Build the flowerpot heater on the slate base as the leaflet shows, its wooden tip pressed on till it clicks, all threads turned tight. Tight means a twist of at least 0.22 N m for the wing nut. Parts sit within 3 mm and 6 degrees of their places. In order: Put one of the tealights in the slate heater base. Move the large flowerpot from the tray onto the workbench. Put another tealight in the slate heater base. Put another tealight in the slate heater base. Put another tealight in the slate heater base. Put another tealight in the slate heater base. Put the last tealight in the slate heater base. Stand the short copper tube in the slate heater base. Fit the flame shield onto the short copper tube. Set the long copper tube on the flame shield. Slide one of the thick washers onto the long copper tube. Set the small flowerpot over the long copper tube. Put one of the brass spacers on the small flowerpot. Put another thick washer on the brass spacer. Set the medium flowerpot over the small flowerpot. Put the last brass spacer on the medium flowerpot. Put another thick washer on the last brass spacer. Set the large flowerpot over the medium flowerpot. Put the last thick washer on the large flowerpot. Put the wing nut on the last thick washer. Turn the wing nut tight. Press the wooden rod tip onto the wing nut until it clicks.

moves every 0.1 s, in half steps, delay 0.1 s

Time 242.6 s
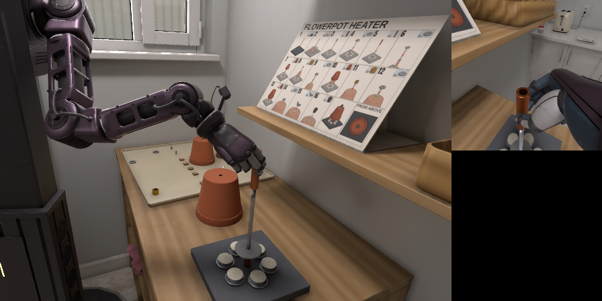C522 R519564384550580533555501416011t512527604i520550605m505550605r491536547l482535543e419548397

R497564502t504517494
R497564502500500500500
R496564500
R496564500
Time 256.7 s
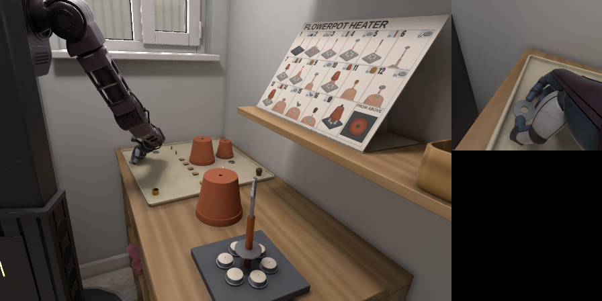C522 R399634539454587481461500592016t515518591i515556592m505537557r492534552l482533546e424561472

R509456488498504501500t498505497i501491496m500500498r500500498l500500498
R525450467498510504500t499504497i502492497r500501498
R543452446496514505500t499505497i502491496m500501498
R556454429493516508500i502489495r500501498l500501499
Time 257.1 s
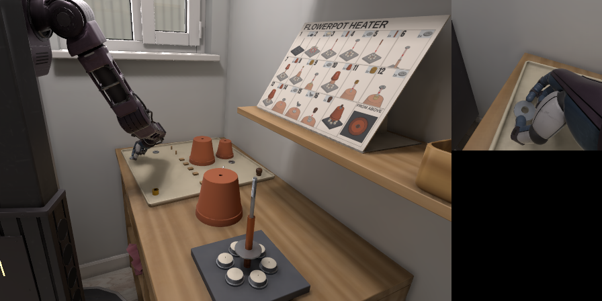C522 R401627537453586482464501593015t514518592i514556592m505537554r492534549l482533544e430561464

R566458421492520509500t499506497
R567460420492520507500i501490495r500501499
R569458419492520507500r500501499l500501499
R569458419492520509500
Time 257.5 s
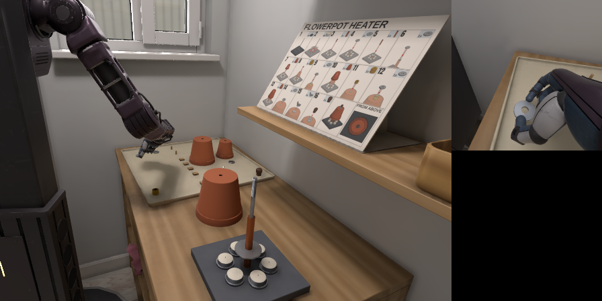C522 R415618522447583484477504597016t514518592i514556592m505538553r492535547l482534543e442557445

R569460419492522509500
R567462420491522508500
R566462421492522507500
R566462421493524504500
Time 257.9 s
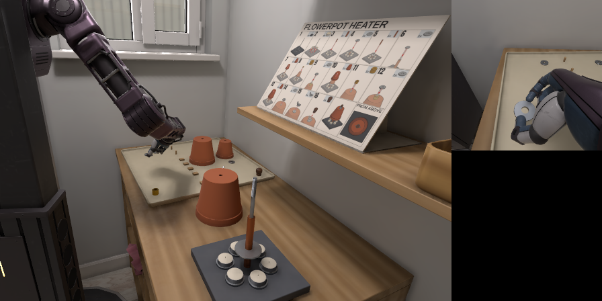C522 R429610505441580488492509599016t514518592i514556592m505538553r492536547l481535542e449548427

R565462420494530501500
R561464422497536499500
R560466423498538497500
R561464422498538497500e457466421
